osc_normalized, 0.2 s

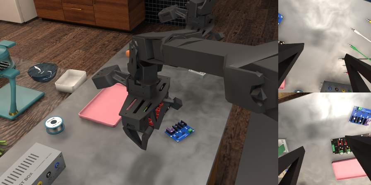R 344 -87 171, 3 -4 -100, 0 100 -4, 66. L 362 210 142, 1 2 -100, 0 100 2, 66. Camera 183 592 550, 37 -72 -58, -90 -43 -5

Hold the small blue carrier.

[0.000, 0.000, 0.000, 0.000, 0.000, 0.000, -0.63, 0.000, 0.000, 0.000, 0.000, 0.000, 0.000, -0.72]
